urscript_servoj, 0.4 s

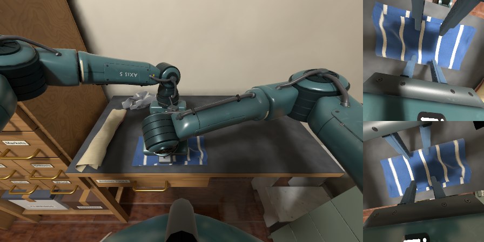R joints 91 8 -99 113 62 -89 107, 397 41 902, 45 0 -89, 1 -100 0, 38. L joints 103 14 -113 80 -66 77 59, 476 43 900, -14 0 -99, 0 100 0, 37. Torso joints 355. Base. Head 0 42. Camera 113 0 1289, 74 0 -67, 0 -100 0
servoj([1.5893, 0.1352, -1.7255, 1.9647, 1.0783, -1.5542, 1.8597]) # right
rq_move(167) # right
servoj([1.7934, 0.2400, -1.9785, 1.3935, -1.1568, 1.3468, 1.0279]) # left
rq_move(169) # left
set_torso([0.355])
set_base([0.000, 0.000, 0.0000])
set_head([0.0011, 0.7347])

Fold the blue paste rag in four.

servoj([1.5805, 0.1394, -1.7350, 1.9668, 1.0656, -1.5484, 1.8622]) # right
servoj([1.7842, 0.2345, -1.9819, 1.3908, -1.1625, 1.3386, 1.0312]) # left
